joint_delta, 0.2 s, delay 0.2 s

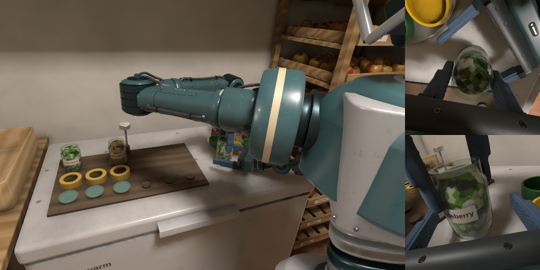R joints 55 -15 -102 65 -94 -10 -26, 340 363 48, 12 99 -10, 99 -12 0, 108. L joints 53 85 -58 126 85 -88 -16, 336 355 93, 1 0 -100, -84 -55 -1, 57. Torso joints 405. Base. Camera -413 219 506, 85 25 -45, 31 -95 5

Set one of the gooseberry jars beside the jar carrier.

L501480501510496488540490 B500500500
